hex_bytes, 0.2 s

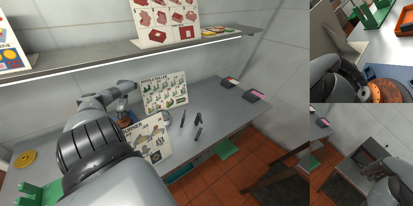R 567 183 -84, 0 100 0, 81 0 58, 96, tips 17 -13 122, 29 106 123, 6 107 125, -18 107 121. L -238 650 565, -1 100 0, 8 0 100, 26, tips 17 -25 123, 25 -68 125, 6 -68 125, -13 -40 67. Base. Head 54 43. Camera 769, 0 68 73, 100 0 0

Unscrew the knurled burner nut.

8008008008008008000008008008008008008008008008008008008008017F87FE804801694C678007EC8008057E47FE8008257FF800800800800800800800800
